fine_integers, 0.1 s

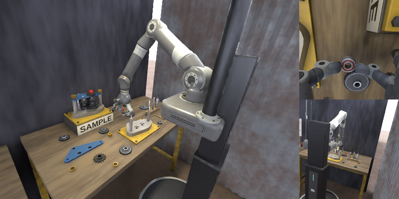R 578 20 61, 1 0 -100, 100 1 1, 26, tips 0 -28 158, 30 100 175, 0 22 160, -30 100 175. Base. Camera -159 665 589, 56 -74 -37, -77 -63 9
57850,1962,6118,22040,22304,127,2643,0,-2792,15831,3034,9988,17456,0,2181,16034,-3034,9990,17454,0,0,0

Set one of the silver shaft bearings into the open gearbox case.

52059,1501,7406,22098,22347,26,1185,0,-2246,15603,3034,9960,17473,0,1362,15692,-3034,9962,17472,0,0,-1
